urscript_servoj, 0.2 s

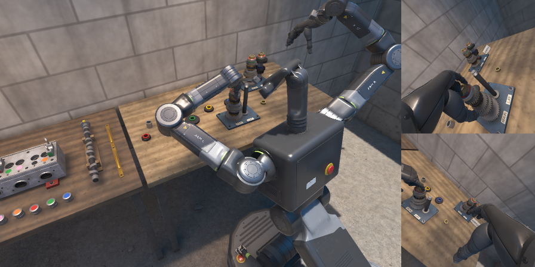R joints 24 124 40 98 -59 93 -151, 370 -346 380, 0 0 -100, 100 0 0, 96, tips 15 -12 123, 21 106 124, 4 106 125, -13 107 122, -28 104 102. L joints 124 23 -81 109 79 -61 46, 476 -89 198, 16 -19 -97, -62 74 -24, 46, tips 15 -7 124, 15 -93 125, 6 -43 74, -10 -41 66, -21 -40 59. Torso joints 134. Base. Camera -254 606 842, 62 -40 -67, -58 -81 -5
servoj([0.4174, 2.1671, 0.6970, 1.7142, -1.0309, 1.6229, -2.6437]) # right
rq_move(0) # right
set_thumb([0.015, -0.012, 0.123]) # right
set_index([0.021, 0.106, 0.124]) # right
set_middle([0.004, 0.106, 0.125]) # right
set_ring([-0.013, 0.107, 0.122]) # right
set_little([-0.028, 0.104, 0.102]) # right
servoj([2.1594, 0.4052, -1.4055, 1.9066, 1.3711, -1.0618, 0.8011]) # left
rq_move(133) # left
set_thumb([0.015, -0.007, 0.124]) # left
set_index([0.015, -0.093, 0.125]) # left
set_middle([0.006, -0.043, 0.074]) # left
set_ring([-0.010, -0.041, 0.066]) # left
set_little([-0.021, -0.040, 0.059]) # left
set_torso([0.134])
set_base([0.000, 0.000, 0.0000])

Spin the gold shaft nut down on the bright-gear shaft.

servoj([0.4153, 2.1732, 0.6993, 1.7128, -1.0282, 1.6218, -2.6418]) # right
servoj([2.1627, 0.4696, -1.4002, 1.9596, 1.3977, -1.0615, 0.7852]) # left
rq_move(146) # left
set_index([0.015, -0.083, 0.125]) # left
set_base([0.000, 0.000, 0.0004])
